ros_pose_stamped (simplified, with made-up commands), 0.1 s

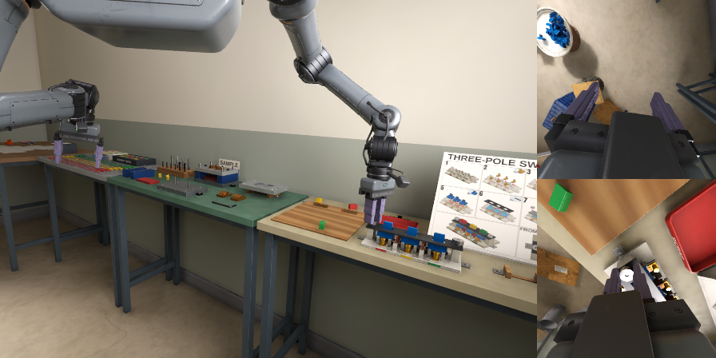R 202 -554 65, 1 0 -100, 50 -87 1, 24. L 314 358 177, 10 21 -97, 38 -91 -15, 94. Base. Camera -573 -210 334, 98 -4 -21, -3 -100 5
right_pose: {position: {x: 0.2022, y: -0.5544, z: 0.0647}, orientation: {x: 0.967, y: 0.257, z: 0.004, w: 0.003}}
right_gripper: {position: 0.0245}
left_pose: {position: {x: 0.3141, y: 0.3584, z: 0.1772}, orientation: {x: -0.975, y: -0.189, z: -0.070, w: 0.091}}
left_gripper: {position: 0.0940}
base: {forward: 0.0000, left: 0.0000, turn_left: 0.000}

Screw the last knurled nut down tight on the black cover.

right_pose: {position: {x: 0.2018, y: -0.5564, z: 0.0667}, orientation: {x: 0.984, y: 0.180, z: 0.004, w: 0.003}}
right_gripper: {position: 0.0398}
left_pose: {position: {x: 0.3141, y: 0.3576, z: 0.1770}, orientation: {x: -0.975, y: -0.189, z: -0.070, w: 0.091}}
